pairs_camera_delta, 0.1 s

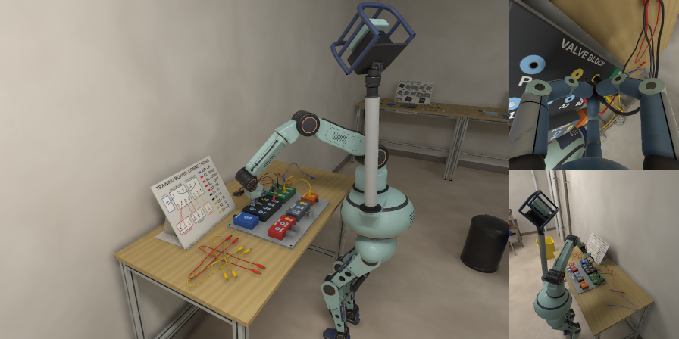R 17 137 1610, 21 40 89, 28 -90 33, 9, tips 0 -11 131, 13 5 131, -12 6 132. Base. Camera 1661, 0 -92 -39

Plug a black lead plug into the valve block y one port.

position x=+0 y=+0 z=+0 grip=-9 thumb thumb_x=+0 thumb_y=+1 thumb_z=+0 index index_x=-13 index_y=-2 index_z=-10 middle middle_x=+13 middle_y=-2 middle_z=-9 | base forward=+0 left=+0 turn_left=+0.0
